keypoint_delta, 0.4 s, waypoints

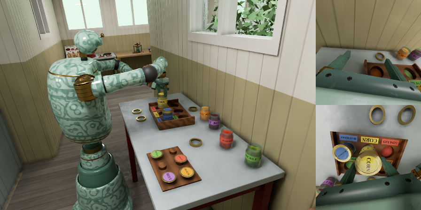R -1 478 1298, 0 100 1, -53 -1 85, 70. L 38 493 1497, 93 35 8, 8 0 -100, 100. Base. Camera 662, -2 40 92, 100 6 0

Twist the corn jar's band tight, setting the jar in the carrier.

R503547502496500508507501491 L500500500 B500500500
